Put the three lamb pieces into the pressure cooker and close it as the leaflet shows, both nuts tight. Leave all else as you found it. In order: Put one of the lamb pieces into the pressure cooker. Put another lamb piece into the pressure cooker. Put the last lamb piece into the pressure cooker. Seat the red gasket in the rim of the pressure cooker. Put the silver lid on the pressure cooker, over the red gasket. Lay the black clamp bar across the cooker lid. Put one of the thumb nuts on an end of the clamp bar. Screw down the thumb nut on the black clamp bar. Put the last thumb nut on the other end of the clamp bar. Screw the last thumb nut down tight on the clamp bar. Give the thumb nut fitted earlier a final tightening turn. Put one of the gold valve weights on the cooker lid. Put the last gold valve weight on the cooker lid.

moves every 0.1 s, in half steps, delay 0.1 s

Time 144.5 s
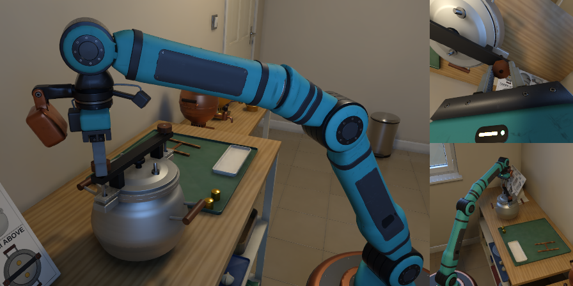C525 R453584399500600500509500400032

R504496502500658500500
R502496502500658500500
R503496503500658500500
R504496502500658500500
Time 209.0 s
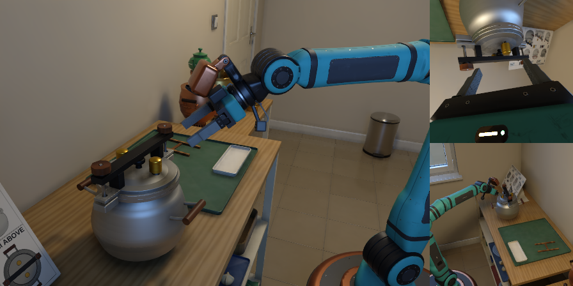C525 R495574430421560485519500402090

R532478516
hold
hold
R504496501
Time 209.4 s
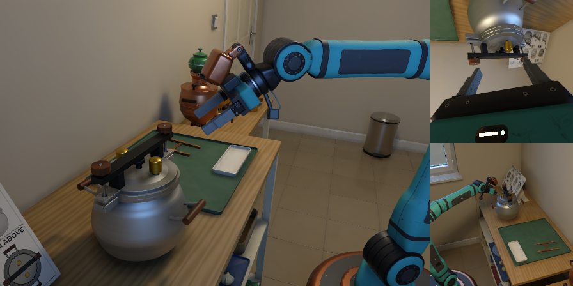C525 R500571433422560484520500402090

R504496501
hold
hold
hold
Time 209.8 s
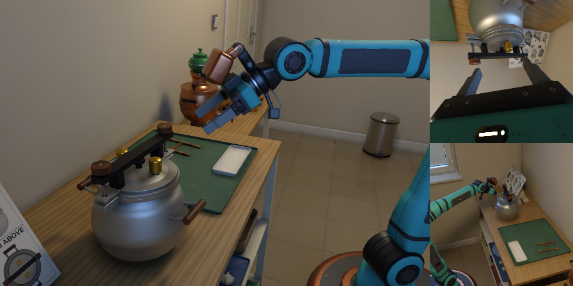C525 R500571433422560484520500402090

hold
R502498498
hold
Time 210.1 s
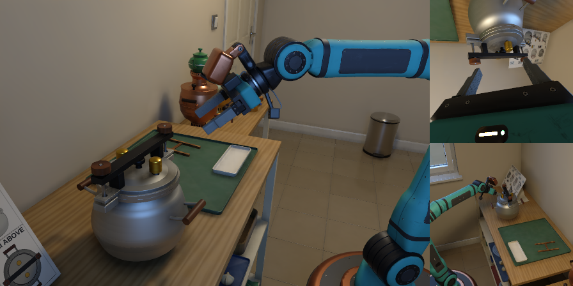C525 R500571433422560484520500402090

hold
hold
hold
hold
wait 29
done
